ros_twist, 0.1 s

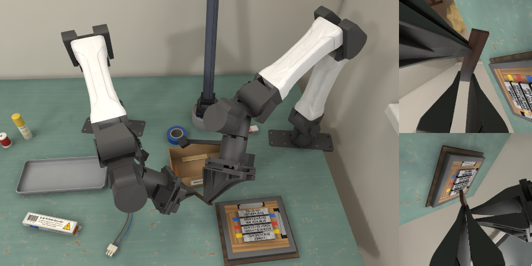R 352 -18 132, -6 82 -57, -67 39 64, 3. L 365 26 137, 79 -10 -60, -46 55 -70, 15. Camera 735 34 795, -65 -5 -76, -9 100 1

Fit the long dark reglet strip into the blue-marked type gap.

right_twist: {linear: {x: 0.000, y: 0.000, z: 0.000}, angular: {x: 0.00, y: 0.00, z: 0.00}}
right_gripper: {position: 0.000}
left_twist: {linear: {x: 0.000, y: 0.000, z: 0.000}, angular: {x: 0.00, y: 0.00, z: 0.00}}
left_gripper: {position: 0.005}
